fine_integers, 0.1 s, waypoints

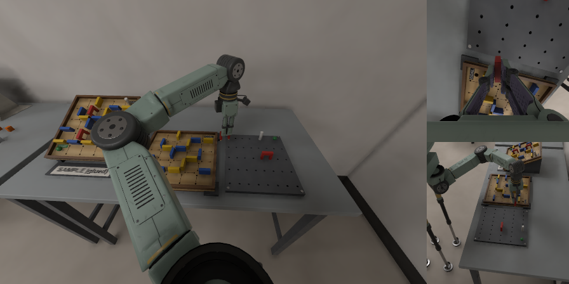R 741 -21 114, 0 0 -100, -96 -26 0, 11. Base. Camera 239 5 494, 74 4 -67, 6 -100 0
74075,-2119,11372,24971,-19054,97,1101,0,0,0

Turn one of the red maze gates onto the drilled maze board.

74085,2302,11669,27077,-15899,101,19,22,53,-5
